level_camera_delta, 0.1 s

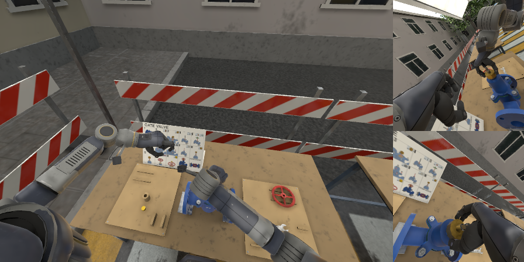R 68 624 308, 1 100 -1, 49 0 87, 50, tips 16 14 124, 25 78 125, 6 80 126, -10 42 56, -22 42 51. L -123 517 390, 45 89 9, -87 46 -19, 13, tips 18 -27 107, 17 -67 107, 6 -43 74, -10 -40 66, -22 -39 59. Base. Camera 1639, 0 70 71, 100 0 0

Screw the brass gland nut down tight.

R500499498500448501507t499496500i499504500m500502500r500498505l500499504 L501499500500500500501t500500500i500500500m500500500r500500500l500500500 B500500500
